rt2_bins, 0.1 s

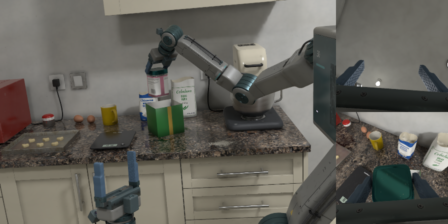R 638 -757 300, 42 -58 -69, -81 -59 1, 81. L 652 112 225, -1 -15 99, 44 89 14, 110. Camera 442 962 560, 9 -96 -25, -99 -7 -8

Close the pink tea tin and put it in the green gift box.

0 126 121 121 128 129 122 91 128 128 128 128 128 128 0
